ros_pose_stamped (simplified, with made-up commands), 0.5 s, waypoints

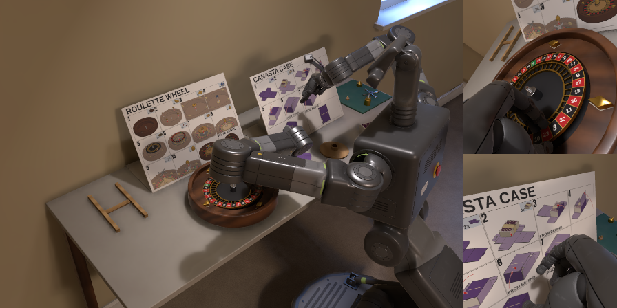R 458 -237 982, 42 20 -89, 42 -91 -1, 24, tips 16 19 125, 15 74 126, 6 43 74, -10 40 66, -22 39 60. L 399 139 839, 3 3 -100, -81 -59 -4, 13, tips 13 -28 124, 19 -56 125, 4 -57 125, -10 -43 56, -22 -42 51. Base. Camera -211 1104 1824, 48 -64 -60, -80 -60 1
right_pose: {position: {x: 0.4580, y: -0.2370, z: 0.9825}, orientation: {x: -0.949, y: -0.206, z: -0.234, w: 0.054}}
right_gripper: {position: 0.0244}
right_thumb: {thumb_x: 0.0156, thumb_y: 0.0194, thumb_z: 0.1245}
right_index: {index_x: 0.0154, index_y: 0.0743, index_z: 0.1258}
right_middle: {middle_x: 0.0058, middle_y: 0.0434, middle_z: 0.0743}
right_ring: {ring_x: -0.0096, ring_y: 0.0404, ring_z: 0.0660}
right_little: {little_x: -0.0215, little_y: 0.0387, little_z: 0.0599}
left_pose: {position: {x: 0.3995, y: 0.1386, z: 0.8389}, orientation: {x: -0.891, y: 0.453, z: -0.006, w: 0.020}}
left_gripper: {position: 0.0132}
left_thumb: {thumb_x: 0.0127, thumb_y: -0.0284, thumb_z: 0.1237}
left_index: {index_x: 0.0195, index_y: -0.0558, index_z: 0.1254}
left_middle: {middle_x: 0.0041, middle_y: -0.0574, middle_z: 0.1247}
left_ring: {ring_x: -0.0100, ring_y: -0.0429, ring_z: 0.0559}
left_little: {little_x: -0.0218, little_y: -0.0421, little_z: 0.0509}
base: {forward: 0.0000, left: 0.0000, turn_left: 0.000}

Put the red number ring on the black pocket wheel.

right_pose: {position: {x: 0.4579, y: -0.2372, z: 0.9825}, orientation: {x: -0.949, y: -0.206, z: -0.234, w: 0.053}}
right_gripper: {position: 0.0243}
right_thumb: {thumb_x: 0.0156, thumb_y: 0.0193, thumb_z: 0.1245}
right_index: {index_x: 0.0153, index_y: 0.0742, index_z: 0.1257}
right_middle: {middle_x: 0.0062, middle_y: 0.0435, middle_z: 0.0740}
right_ring: {ring_x: -0.0096, ring_y: 0.0396, ring_z: 0.0660}
right_little: {little_x: -0.0212, little_y: 0.0387, little_z: 0.0594}
left_pose: {position: {x: 0.3984, y: 0.1380, z: 0.8370}, orientation: {x: -0.891, y: 0.453, z: -0.007, w: 0.021}}
left_gripper: {position: 0.0005}
left_thumb: {thumb_x: 0.0137, thumb_y: -0.0535, thumb_z: 0.1148}
left_index: {index_x: 0.0204, index_y: -0.0398, index_z: 0.1186}
left_middle: {middle_x: 0.0051, middle_y: -0.0437, middle_z: 0.1174}
left_ring: {ring_x: -0.0101, ring_y: -0.0432, ring_z: 0.0557}
left_little: {little_x: -0.0214, little_y: -0.0421, little_z: 0.0509}
base: {forward: -0.0001, left: -0.0001, turn_left: 0.000}
